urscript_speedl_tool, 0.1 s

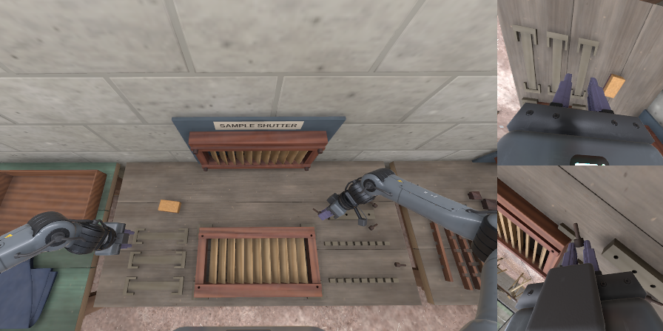R 316 867 115, -36 90 -25, 67 43 60, 16. L -435 772 16, -2 100 0, 0 0 100, 32. Base. Head 0 69. Camera 944, 0 93 36, 100 0 0

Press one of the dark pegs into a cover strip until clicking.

speedl(in_tool([-0.009, -0.038, -0.016, 0.31, -0.15, 0.59]), a=5) # right
rq_move(255) # right
speedl(in_tool([0.000, 0.000, 0.000, 0.00, 0.00, 0.00]), a=5) # left
rq_move(168) # left
set_base([0.000, 0.000, 0.00])
set_head([0.00, 0.00])
